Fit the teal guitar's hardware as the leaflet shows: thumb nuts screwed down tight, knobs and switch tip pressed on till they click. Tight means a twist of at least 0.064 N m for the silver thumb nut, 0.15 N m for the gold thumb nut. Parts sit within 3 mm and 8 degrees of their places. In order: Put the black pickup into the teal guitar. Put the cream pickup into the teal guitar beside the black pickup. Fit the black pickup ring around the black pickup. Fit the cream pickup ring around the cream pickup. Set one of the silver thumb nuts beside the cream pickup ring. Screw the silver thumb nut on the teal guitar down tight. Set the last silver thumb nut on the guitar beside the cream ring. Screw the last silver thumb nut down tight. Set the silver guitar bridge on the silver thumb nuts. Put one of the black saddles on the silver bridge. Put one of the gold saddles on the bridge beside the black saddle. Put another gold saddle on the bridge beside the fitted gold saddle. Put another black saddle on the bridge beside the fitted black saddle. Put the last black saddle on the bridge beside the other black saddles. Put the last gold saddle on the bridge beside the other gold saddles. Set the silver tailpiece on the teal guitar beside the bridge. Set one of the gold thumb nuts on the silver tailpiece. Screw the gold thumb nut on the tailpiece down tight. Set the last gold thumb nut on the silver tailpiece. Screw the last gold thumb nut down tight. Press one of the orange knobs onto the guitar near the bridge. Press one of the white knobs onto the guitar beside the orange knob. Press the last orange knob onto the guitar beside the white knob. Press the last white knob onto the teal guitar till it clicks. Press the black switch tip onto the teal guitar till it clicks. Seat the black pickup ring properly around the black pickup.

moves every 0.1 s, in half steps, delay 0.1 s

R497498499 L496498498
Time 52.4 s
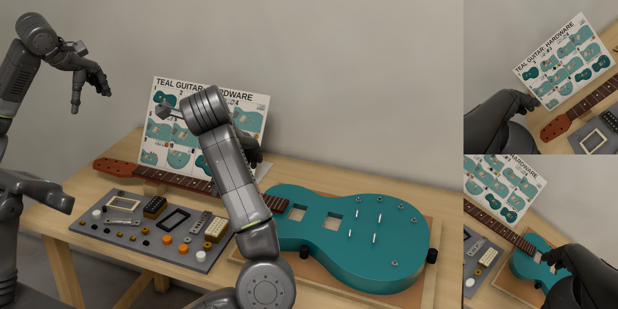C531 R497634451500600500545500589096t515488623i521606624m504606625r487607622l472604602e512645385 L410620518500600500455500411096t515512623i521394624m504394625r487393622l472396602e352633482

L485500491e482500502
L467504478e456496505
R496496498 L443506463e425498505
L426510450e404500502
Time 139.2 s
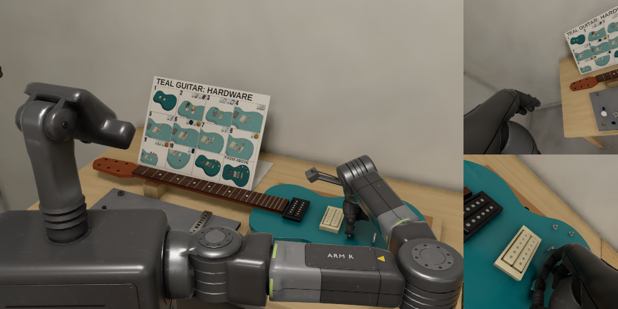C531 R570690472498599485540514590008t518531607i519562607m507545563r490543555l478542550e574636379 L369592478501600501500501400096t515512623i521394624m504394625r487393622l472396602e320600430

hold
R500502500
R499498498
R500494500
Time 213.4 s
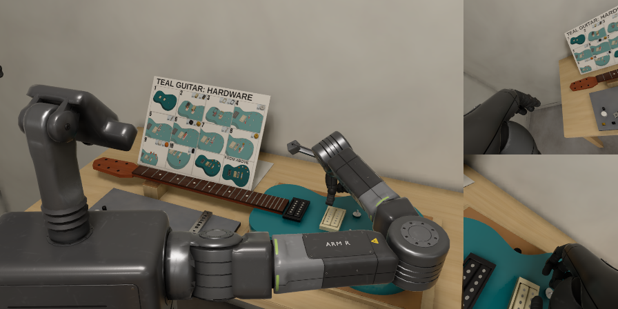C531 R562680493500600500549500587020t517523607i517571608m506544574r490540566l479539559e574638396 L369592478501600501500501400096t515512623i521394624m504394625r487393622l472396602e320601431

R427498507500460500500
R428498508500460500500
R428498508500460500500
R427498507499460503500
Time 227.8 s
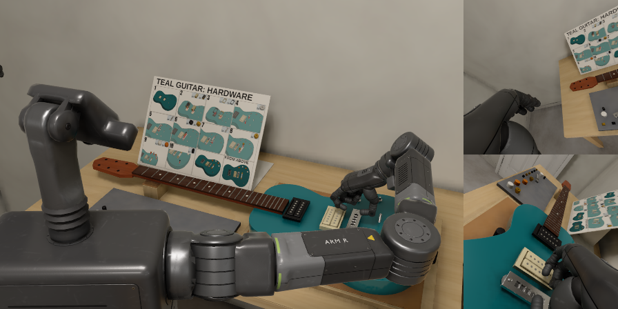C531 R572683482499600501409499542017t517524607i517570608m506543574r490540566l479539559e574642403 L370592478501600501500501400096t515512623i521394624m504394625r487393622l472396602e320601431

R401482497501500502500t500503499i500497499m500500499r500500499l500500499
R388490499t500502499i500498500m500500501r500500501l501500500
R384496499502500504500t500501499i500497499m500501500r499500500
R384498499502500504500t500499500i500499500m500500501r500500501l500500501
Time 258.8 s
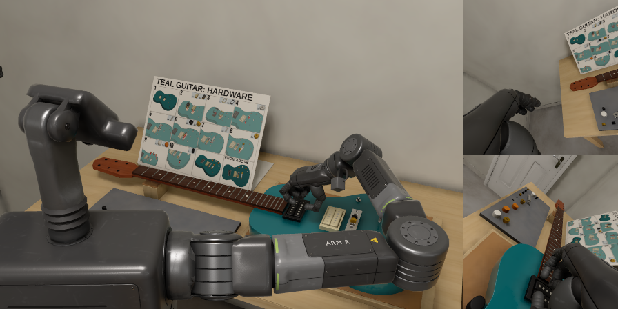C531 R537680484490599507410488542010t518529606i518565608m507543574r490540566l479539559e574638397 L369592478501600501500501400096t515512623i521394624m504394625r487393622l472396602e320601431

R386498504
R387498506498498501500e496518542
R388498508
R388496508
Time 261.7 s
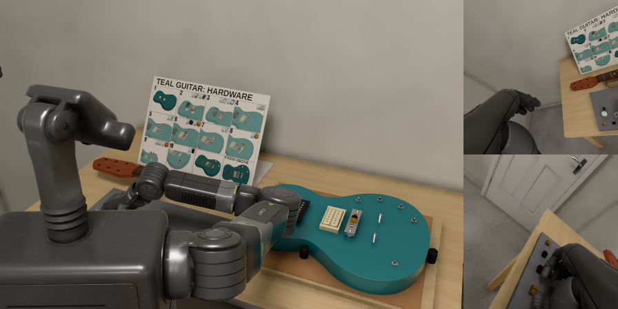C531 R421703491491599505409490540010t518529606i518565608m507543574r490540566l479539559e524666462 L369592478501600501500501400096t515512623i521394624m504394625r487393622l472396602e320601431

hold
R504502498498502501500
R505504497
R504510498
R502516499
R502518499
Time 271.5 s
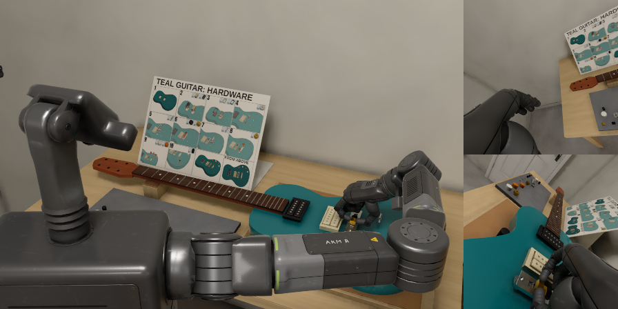C531 R572689479492599509411488543003t518534606i519558608m507545562r490542556l478542551e574638396 L370592478501600501500501400096t515512623i521394624m504394625r487393622l472396602e320601431

R498504501
hold
hold
hold
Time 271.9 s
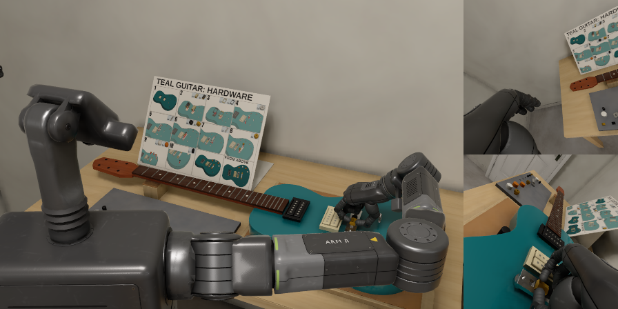C531 R572690479492599509411488543003t518534606i519558608m507545562r490542556l478542551e574639396 L370592478501600501500501400096t515512623i521394624m504394625r487393622l472396602e320601431

R497500499
Rt500504498i501495498r500501500
R497500499t500501499i500498499
Rt500499500i500501500r500499500
Rt500498500r500499500
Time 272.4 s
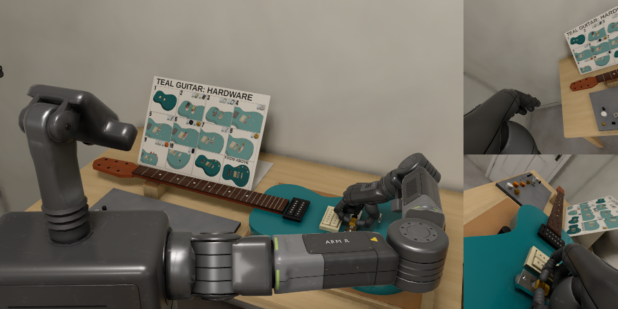C531 R572691479492599509411488543003t518534606i519558608m507545562r490543556l478542551e574639396 L370592478501600501500501400096t515512623i521394624m504394625r487393622l472396602e320601431

Rt500497501i500502500
Rt500497501i500502500
Rt500496500i499506500m500499502r500500501l500499501
Rt500498500m500499506r500498503
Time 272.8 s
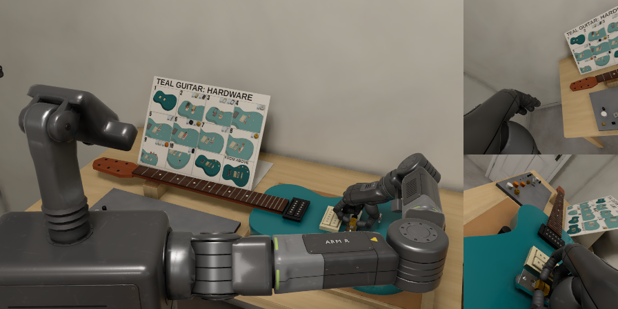C531 R572691479492599509411488543008t518530607i518561608m507545562r490542556l478542551e574639396 L370592478501600501500501400096t515512623i521394624m504394625r487393622l472396602e320601431

Ri499503499r500499506l501498505
Rm500500506l501499503
Rm499500506r500500503l501499506
R497494499r500500502
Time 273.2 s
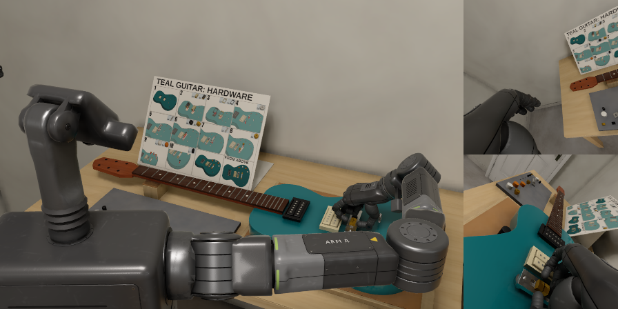C531 R572691479492599509411488543011t518529607i517565608m507544570r490541562l478540555e574639396 L370592478501600501500501400096t515512623i521394624m504394625r487393622l472396602e320601431

R497488499m500500503r500500502l500499504
R498482501r500500502l500500502
R498478501m500500501r500500502
R497474499r500500502
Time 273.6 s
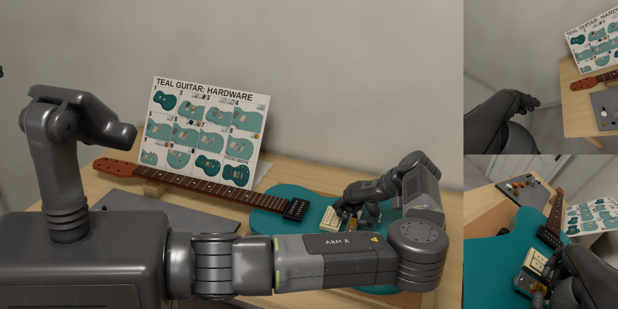C531 R572689479492599509411488543011t518529607i517566608m506544573r490540564l478539559e574638396 L370592478501600501500501400096t515512623i521394624m504394625r487393622l472396602e320601431

R499472498
hold
R497492499
hold
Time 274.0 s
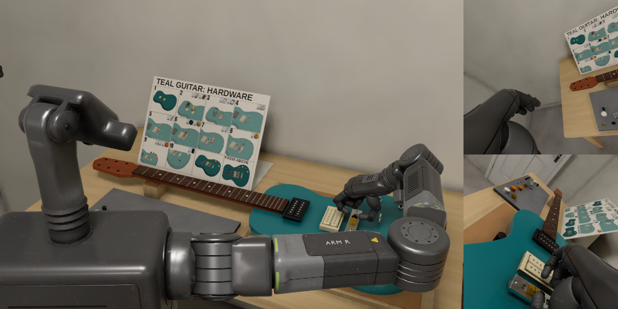C531 R572685479492599510411488543011t518529607i517566608m506544574r490540566l478539560e574638395 L370592478501600501500501400096t515512623i521394624m504394625r487393622l472396602e320601431

hold
hold
R483482502
R463470502
R432470507
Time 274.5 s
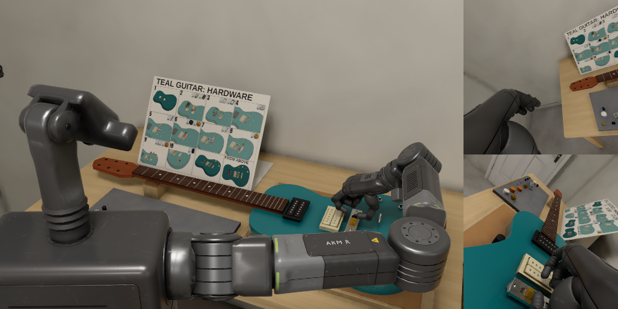C531 R571684479492599509411488544011t518529607i517566608m506544574r490540566l478539560e574638395 L370592478501600501500501400096t515512623i521394624m504394625r487393622l472396602e320601431

R406484508
R387492511
R385496512498500501500
R381498512
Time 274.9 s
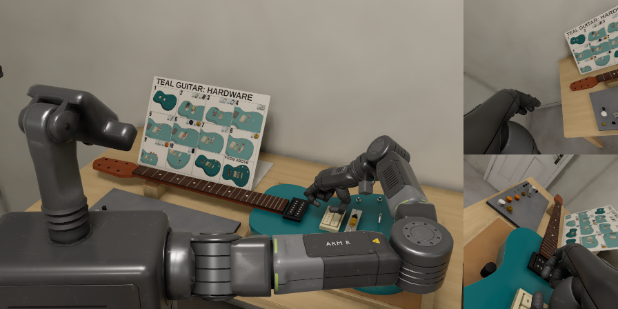C531 R555680481492599509411489543011t518529607i517566608m506544574r490540566l478539560e574636393 L369592478501600501500501400096t515512623i521394624m504394625r487393622l472396602e320601431

R383500511
R381498511500498500500
R383498511
R381498512499498503500e494526552
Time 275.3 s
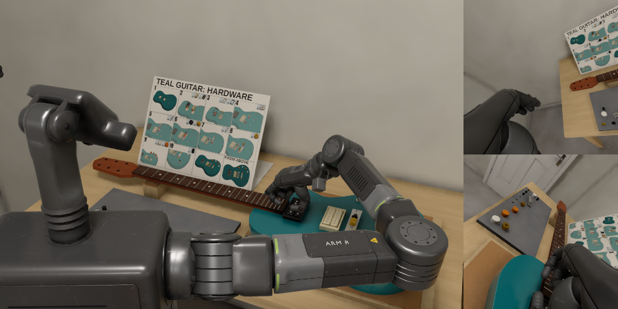C531 R531680483492599508410490543011t518529607i517566608m506544574r490540566l478539560e574639397 L369592478501600501500501400096t515512623i521394624m504394625r487393622l472396602e320601431

R381498512e491524558
R381496512e487524564
R381498512500498500500e481528574
R383498511
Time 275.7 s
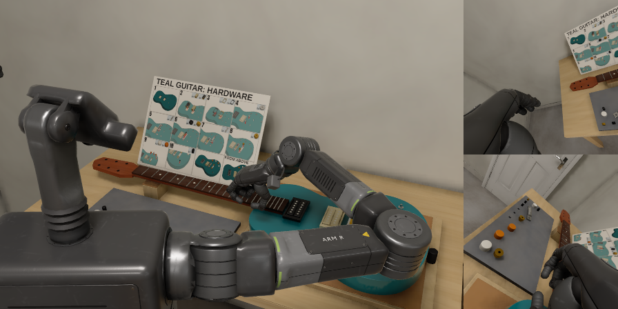C531 R507680486491599507410489543011t518529607i517566608m506544574r490540566l478539560e572644409 L369592478501600501500501400096t515512623i521394624m504394625r487393622l472396602e320601431

R383500511
R383498511498500501500
R383498511
R383498511
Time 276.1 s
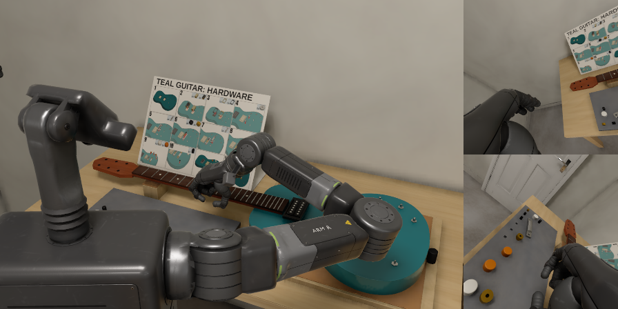C531 R480680488491599506410490542011t518529607i517566608m506544574r490540566l478539560e566650426 L369592478501600501500501400096t515512623i521394624m504394625r487393622l472396602e320601431

R383498511501498502500e437512589
R383498511
R384498508
R384498508500500500500
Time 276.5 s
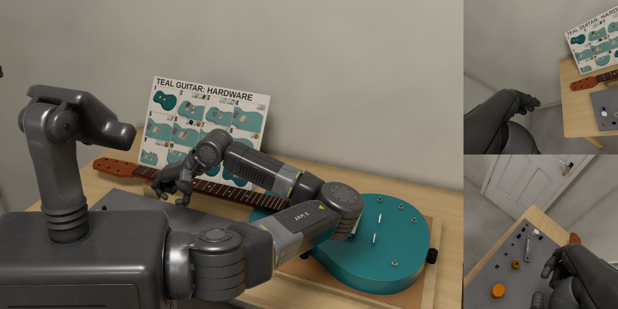C531 R456681491491599505409490541011t518529607i517566608m506544574r490540566l478539560e553654445 L369592478501600501500501400096t515512623i521394624m504394625r487393622l472396602e320601431

R385498510
R383498511
R385500510501498502500
R388510508e403500547
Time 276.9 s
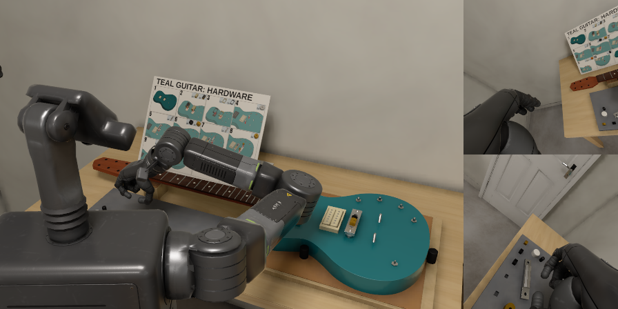C531 R432681493491600505409490541011t518529607i517566608m506544574r490540566l478539560e534655460 L369592478501600501500501400096t515512623i521394624m504394625r487393622l472396602e320601431

R397524508
R423550507500500500500
R455574504
R485578501
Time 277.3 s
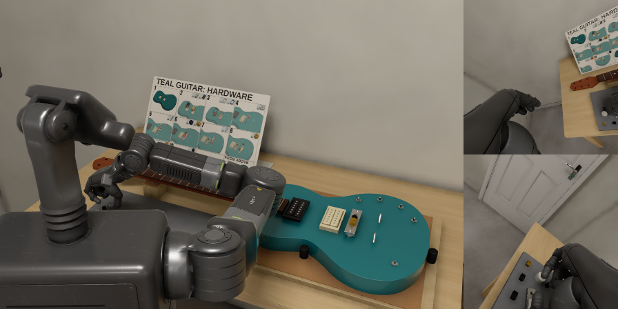C531 R414686495491600504409491540011t518529607i517566608m506544574r490540566l478539560e515657468 L369592478501600501500501400096t515512623i521394624m504394625r487393622l472396602e320601431

R499570498
R504552498
R504540498501500502500
R502520499
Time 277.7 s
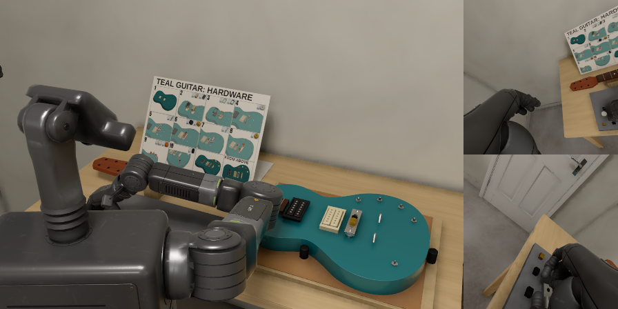C531 R412701495491600504409490540011t518529607i517566608m506544574r490540566l478539560e514665466 L369592478501600501500501400096t515512623i521394624m504394625r487393622l472396602e321601431

hold
hold
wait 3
R505498497
hold
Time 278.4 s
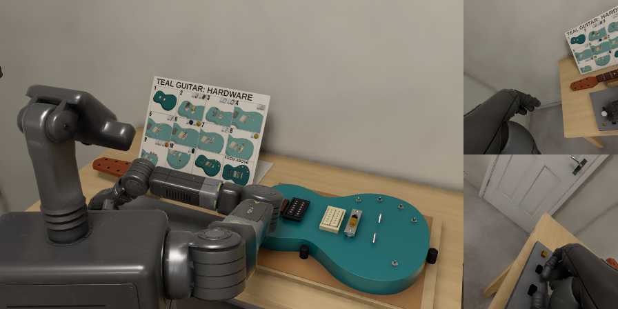C531 R411703495491599504409490540011t518529607i517566608m506544574r490540566l478539560e514667465 L369592478501600501500501400096t515512623i521394624m504394625r487393622l472396602e320601431

hold
hold
R503500496
R502504495
R503510496
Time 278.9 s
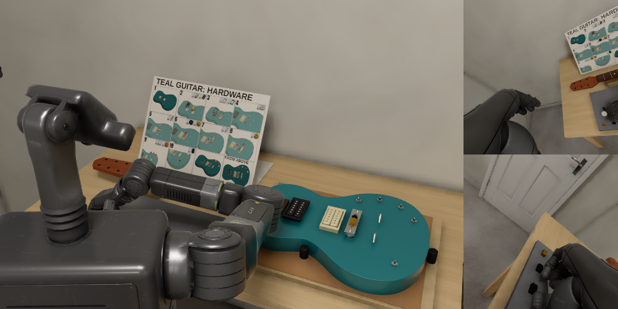C531 R412704495491599504409490540011t518529607i517566608m506544574r490540566l478539560e514667465 L369592478501600501500501400096t515512623i521394624m504394625r487393622l472396602e320601431

R501516497
R502516499
R501514497
R502508499
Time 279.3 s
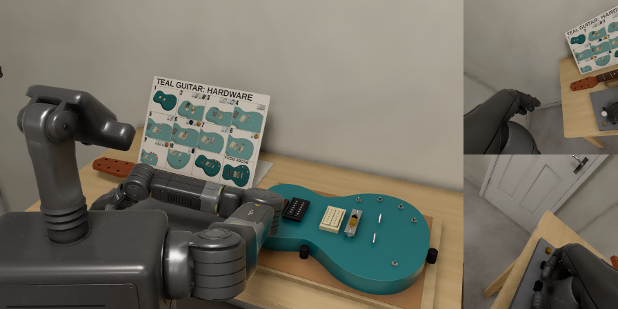C531 R412707495491599504409490540011t518529607i517566608m506544574r490540566l478539560e515669465 L369592478501600501500501400096t515512623i521394624m504394625r487393622l472396602e320601431

hold
hold
Rt499503500i500497500
Rt500505500i501495500
Rt500504500
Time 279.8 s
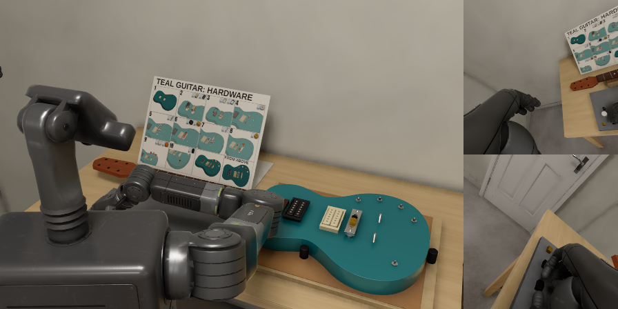C531 R412708495491599504409490540010t518529606i517565608m506544574r490540566l478539560e514669464 L369592478501600501500501400096t515512623i521394624m504394625r487393622l472396602e320601431

Ri500495500
Rt500501500i500495500
Rt500498500
Rt500499500i500499499
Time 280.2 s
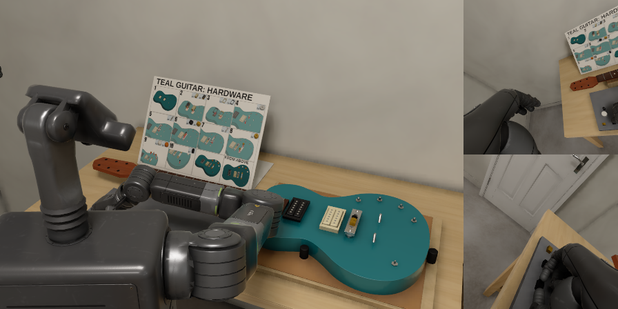C531 R412708495491599504409490540003t518533606i518559608m506544574r490540566l478539560e514669464 L369592478501600501500501400096t515512623i521394624m504394625r487393622l472396602e320601431

Rt501502499i501497498m500500498r500500498l501500498
Rt501505498i501496497m500500497r500500497
Rm500500497l501500497
Rt500506498i501494498m500500497r500500497
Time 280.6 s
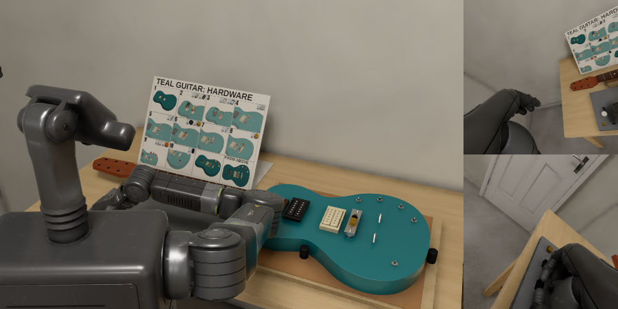C531 R412708495491599504409490540003t518533606i519558607m506544572r490540564l479539558e515669464 L369592478501600501500501400096t515512623i521394624m504394625r487393622l472396602e321601431

Rm500500497r500500497l501500497
R501496497m500500497
R501492497m500500497r500500497l500500498
R501488497m500500497l500500498
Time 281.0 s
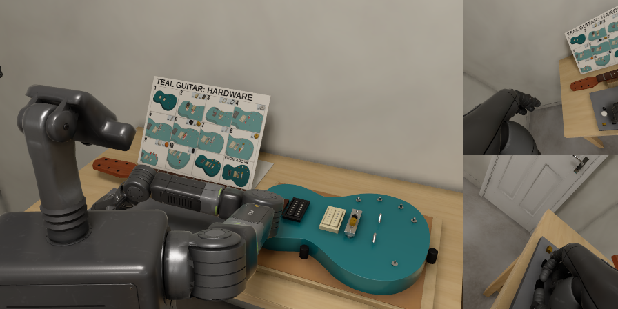C531 R412708495491599504409490540003t518533606i519558608m506544568r490540561l479539555e515669464 L369592478501600501500501400096t515512623i521394624m504394625r487393622l472396602e320601431

R502482499
R502478499m500500497r500501498l500501498
R502474499
R501474497
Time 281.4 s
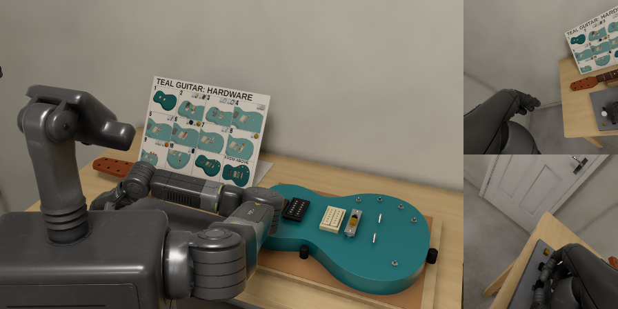C531 R412704495491599504409490540003t518533606i519558608m506544564r490540558l479540553e515668465 L369592478501600501500501400096t515512623i521394624m504394625r487393622l472396602e320601431

R501482497m500501499r500501498l500501499
hold
R502496499
Rr499502499l500501499
hold
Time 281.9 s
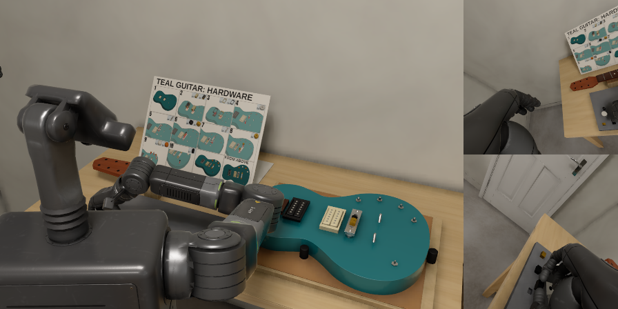C531 R412702495491599504409490540003t518533606i519558608m506545563r490542556l478541551e514667465 L369592478501600501500501400096t515512623i521394624m504394625r487393622l472396602e320601431

R501486497e500486504
R501464497
R506436499
R513414498
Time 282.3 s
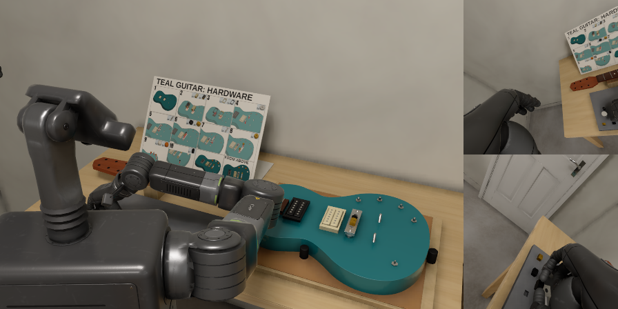C531 R412699495491599504409490540003t518533606i519558608m506545563r490543556l478542551e514664466 L369592478501600501500501400096t515512623i521394624m504394625r487393622l472396602e320601431

R532412498
R562426494
R592452493
R608476494
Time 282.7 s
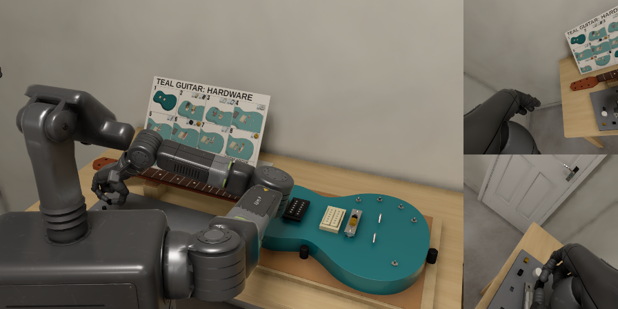C531 R420682494491599505409489540003t518533606i519558608m506545563r490543556l478542551e519656467 L369592478501600501500501400096t515512623i521394624m504394625r487393622l472396602e320601431

R615494493
R615500493e593494444
R614500491
R613496494499502498500
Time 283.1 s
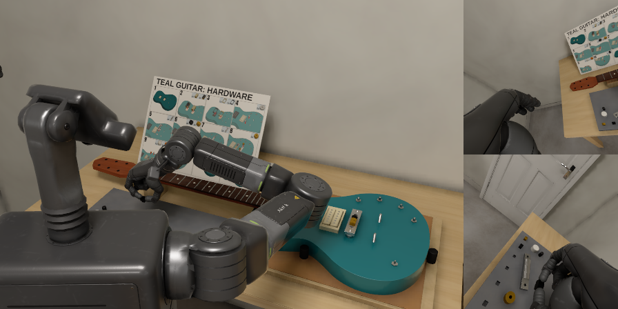C531 R443680493490599505409489540003t518533606i519558608m506545563r490543556l478542551e538655457 L369592478501600501500501400096t515512623i521394624m504394625r487393622l472396602e320601431

R613498494
R613498494
R615500493
R614500491
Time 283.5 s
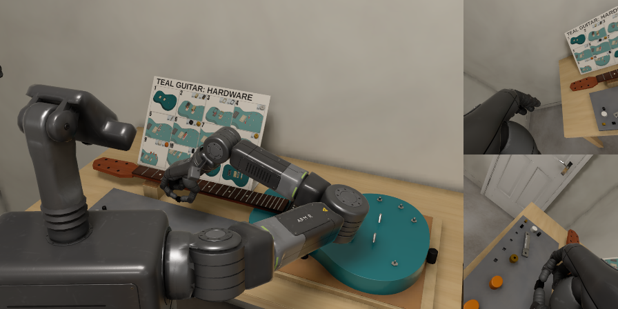C531 R463680492491599505409490541003t518533606i519558608m506545563r490543556l478542551e554654443 L369592478501600501500501400096t515512623i521394624m504394625r487393622l472396602e320601431

R612498492
R613498494
R613498494
R613498494e534472428
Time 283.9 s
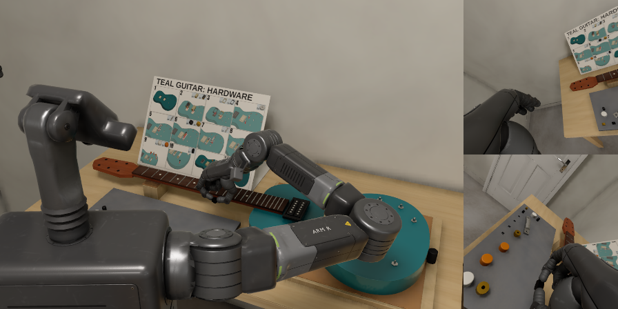C531 R489680491491599505409490541003t518533606i519558608m506545563r490543556l478542551e566651427 L369592478501600501500501400096t515512623i521394624m504394625r487393622l472396602e320601431

R613498494
R613498494
R613498494
R611498495
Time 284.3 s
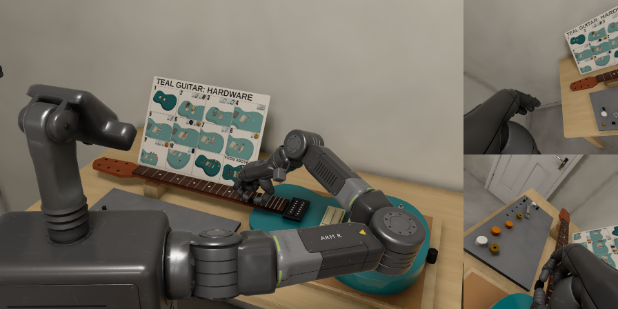C531 R512680490491599504409490541003t518533606i519558608m506545563r490543556l478542551e571646413 L369592478501600501500501400096t515512623i521394624m504394625r487393622l472396602e320601431

R610498493
R610498493
R612498492
R611498495
